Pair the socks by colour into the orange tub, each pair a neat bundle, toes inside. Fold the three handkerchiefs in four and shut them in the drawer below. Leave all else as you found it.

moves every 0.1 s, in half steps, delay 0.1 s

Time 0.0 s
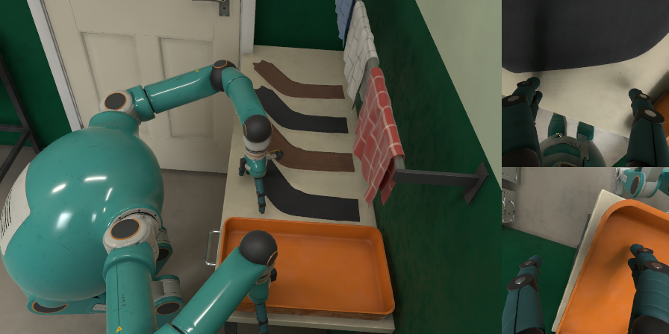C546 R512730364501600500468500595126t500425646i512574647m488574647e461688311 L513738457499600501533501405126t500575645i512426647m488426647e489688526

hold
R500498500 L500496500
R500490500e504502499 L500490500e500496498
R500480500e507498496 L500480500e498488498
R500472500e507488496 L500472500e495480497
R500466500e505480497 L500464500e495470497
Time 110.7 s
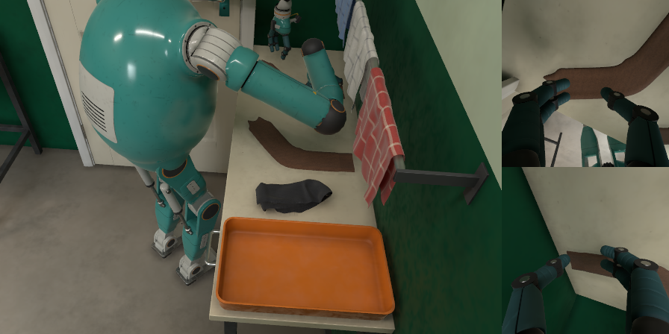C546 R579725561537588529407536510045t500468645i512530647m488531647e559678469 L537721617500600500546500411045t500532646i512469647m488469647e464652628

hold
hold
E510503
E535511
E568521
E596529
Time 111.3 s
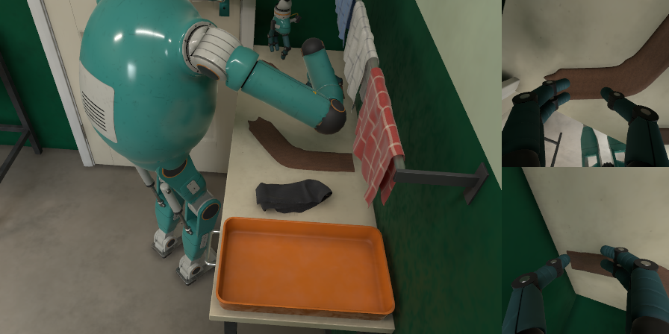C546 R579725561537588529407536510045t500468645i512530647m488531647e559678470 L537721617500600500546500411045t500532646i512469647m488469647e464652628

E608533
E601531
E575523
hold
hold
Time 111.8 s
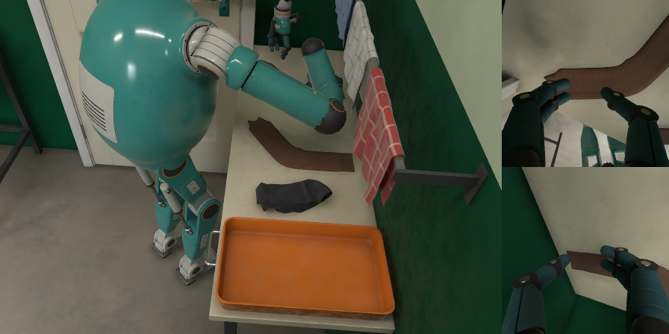C546 R579725561537588529407536510045t500468645i512530647m488531647e559678470 L537721617500600500546500411045t500532646i512469647m488469647e464652628

hold
hold
hold
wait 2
Le502492501
Le504474501
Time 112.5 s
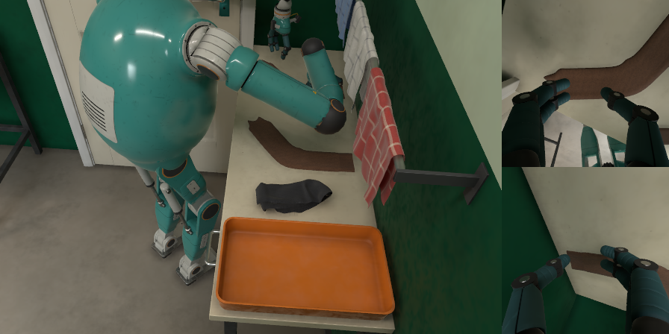C546 R579725561537588529407536510045t500468645i512530647m488531647e559678470 L537721617500600500546500411045t500532646i512469647m488469647e464651628

L500500500e507460497
Le508456496
Le510458492
L498502499e511460490
Le512460489
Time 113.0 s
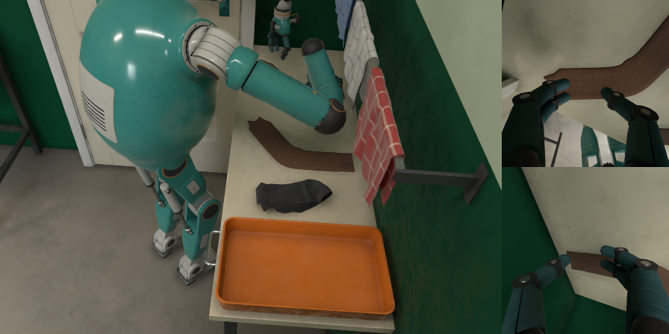C546 R579725561537588529407536510045t500468645i512530647m488531647e559678470 L537721617500600500547500412045t500532646i512469647m488469647e466640627

Le512462486
Le512468486
hold
hold
hold
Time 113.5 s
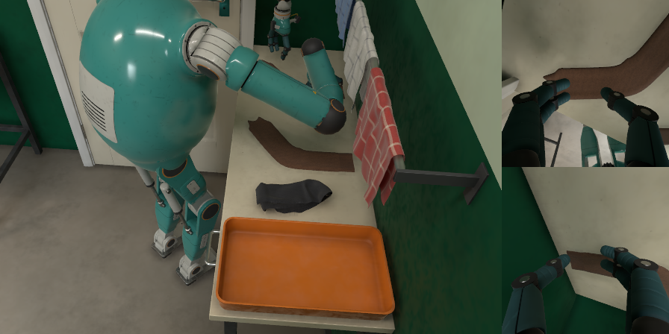C546 R579725561537588529407536510045t500468645i512530647m488531647e559678470 L537721616500600500546500411045t500532646i512469647m488469647e468633624

R503500509499500502500 L496502502
R508502520497500505500 L491506503
R511506531493498507500 L487512506
R512506539492498509500 L484514506500498500500
R511506541492500509500 L484514506
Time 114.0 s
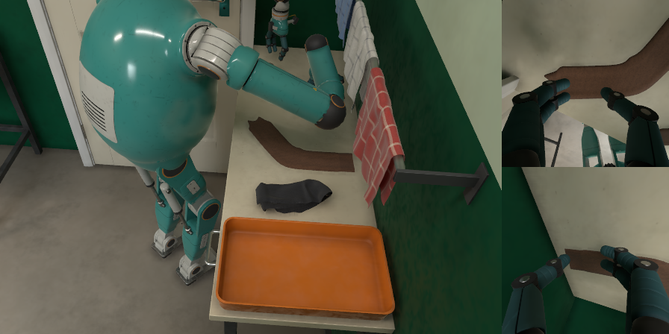C546 R581726568532591525405531508045t500468645i512530647m488531647e560678478 L534723618500600500547500412045t500532646i512469647m488469647e466634626

R514508538492500509500 L484514506500498500500
R513510535492498509500 L484516506
R511510534492498509500 L484518506
R511512531492500509500 L486518507500498500500
R512512529492500509500 L487518506
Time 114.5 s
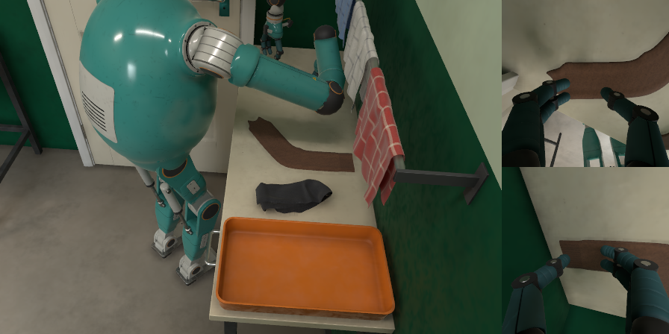C546 R584729578523596517403522505045t500468645i512530647m488531647e560678492 L529728620500600500549500413045t500532646i512469647m488469647e464635629

R511512527492498509500 L489518505500498500500
R510512525493498510500 L491518506
R511514524492500512500 L491520506
R510514521490500512500 L491520506
R510516521488500514500 L491522506
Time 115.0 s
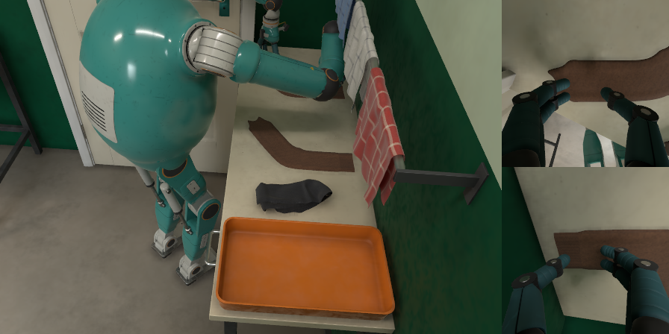C546 R587733584511599509401511503045t500468645i512530647m488531647e559676506 L527734621500600500549500413045t500532646i512469647m488469647e463637631

R510516518488500514500 L494522506
R507516514491500511500 L495520504
R507514512492500509500 L495518504
R504512508495500508500 L498514503
R501506506497500505500 L499508502
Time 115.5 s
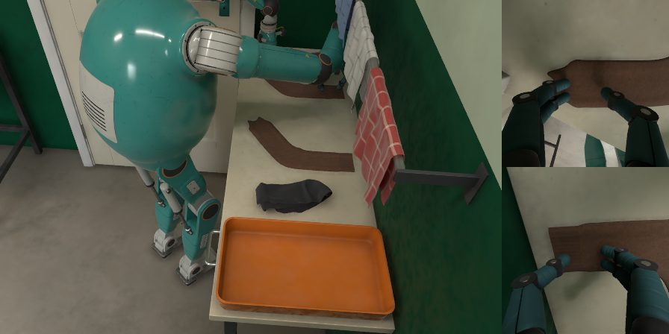C546 R588737587501600501400501502045t500468645i512530647m488531647e555673519 L526738622500600500549500413045t500532646i512469647m488469647e462641631

R501504503 L500504500
hold
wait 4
L501500498
hold
L501498498
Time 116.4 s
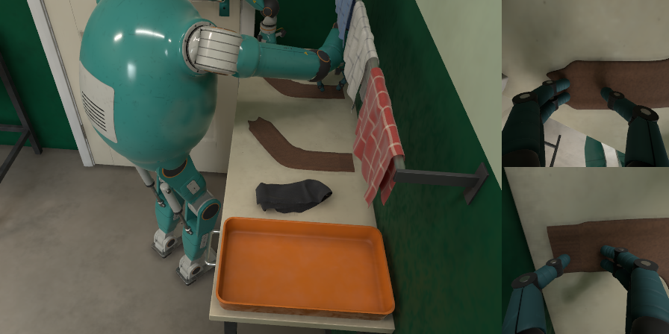C546 R588737587500600500400500502045t500468645i512530647m488531647e554673520 L526739622500600500549500413045t500532646i512469647m488469647e462641631

hold
hold
R500506500 L500508500
R500512500 L500516500
R500510500
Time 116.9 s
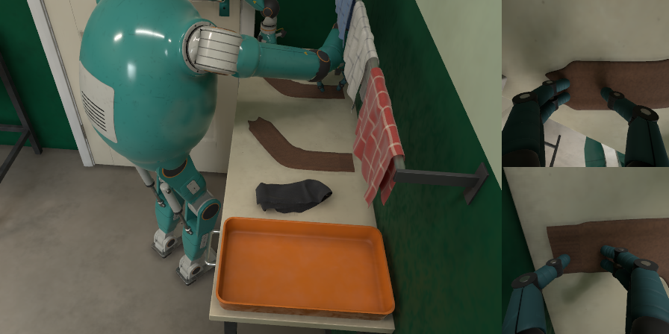C546 R588738587500600501400500502045t500468645i512530646m488530646e554673521 L526740622500600500549500413045t500532646i512469647m488469647e463642631

hold
hold
R497504501t500504500i500496500m500496500 L499504497t500496500i500504500m500504500
R496504499m500495500 L501504496t500495500i500505500m500505500
R496504499t500505500i500496500 L502504497t500495500i500505500
R496504499t500505500i500496500m500495500 L503502495t500495500i500505500m500505500
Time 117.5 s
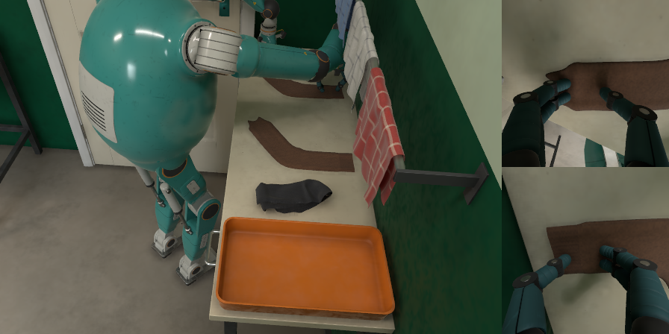C546 R587738587500600501400500502038t500472645i512527646m488527646e554673520 L526740621500600500549500413038t500528646i512473647m488472646e463642630

R496504499i500496500 L503502495t500495500i500505500m500505500
R496504499t500504500i500496500m500496500 L503504495t500495500i500505500m500505500
R496504499t500504500i500496500m500496500 L502502497t500495500i500505500m500505500
R496504499t500504500i500496500m500496500 L502502497t500495500i500505500m500504500
R496504499t500504500i500496500m500496500 L503504495t500495500i500505500m500504500
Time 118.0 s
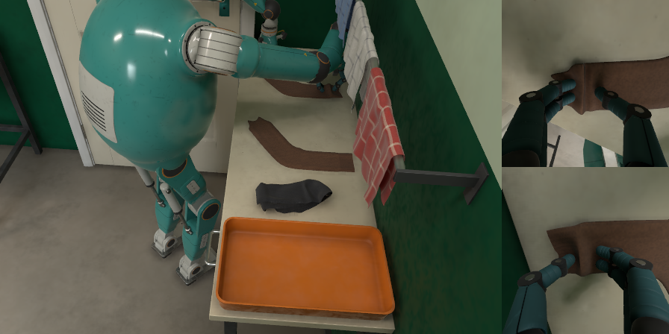C546 R586738588500600501400500502028t500477645i512522646m488522646e554674520 L527740620500600500549500413025t500521646i512479646m488478646e464642630

R496504499t500504500i500496500m500496500 L503502495t500495500i500505500m500504500
R494504498499500502500t500504500i500496500m500496500 L502502497t500495500i500505500m500504500
R494504498t500504500m500496500 L502504497t500495500i500505500m500504500
R494504501t500504500i500496500m500496500 L502504497t500495500i500505500m500504500
R494504498t500504501m500496501 L502502497t500495500i500505500m500504500
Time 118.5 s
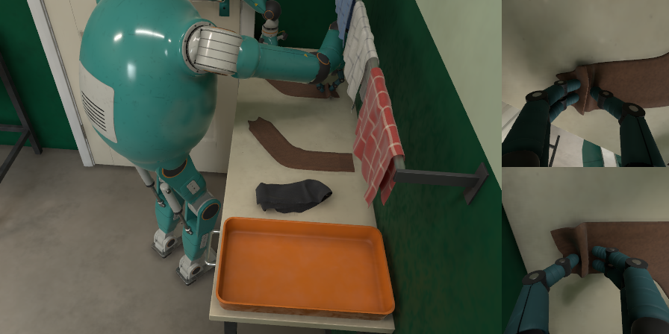C546 R585738588500600500400500502016t500483645i512516646m488516646e554674519 L528740619501600500549500413011t500513646i512487647m488485646e464642629

R494504498t500504501i500497501m500496501 L502502497t500495500i500505500m500504500
R496504499t500504500i500497501m500495500 L502504497t500495500i500505500m500504500e507496493
R496504499t500505500i500496501m500494500 L501504498t500494500i500505500m500504501
Rt500505500i500495500m500494500 Lt500494500i500506500m500504501
Rt500505500i500494500m500494500 Lt500496499i500506499m500505500
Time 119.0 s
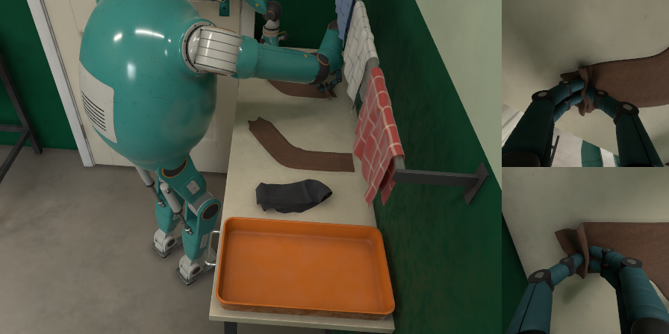C546 R584738588500600500400500502005t500489646i512512647m488510647e554675519 L528740618501600500549500413001t500508646i512491647m488489647e465642628

Rt500505500i500494500m500494500 Lt500499499i500503499m500506499
Rt500506499i500494499m500493499 Lm500507499
R501506498t500501499i500493499m500492499 Lm500507499
Ri500493499m500497498 Lm500507499
Rt500503499i500495499m500496498 Lt500493497i500506498m500505498
Rt500512495i500493496m500490495 Lt500484492i500512494m500511494
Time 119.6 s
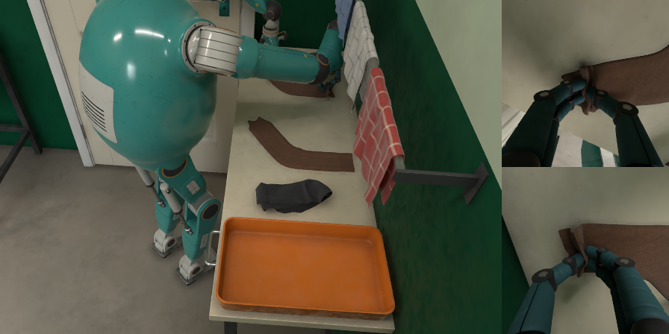C546 R583738588500600500400500502000t500490646i512506648m488506648e554675519 L528740618501600500549500413000t500509647i512492647m488494648e465642628

Rt500520491i500487493m500484493 Lt500477487i500518491m500517491
Rt500525487i500482490m500479490 Lt500476487i500518491m500518491
Rt500524487
Lt500477487
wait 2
R501504498 L498502499
R499498497501500496500 L498496499
R498492496504500491500 L498486499501498503500
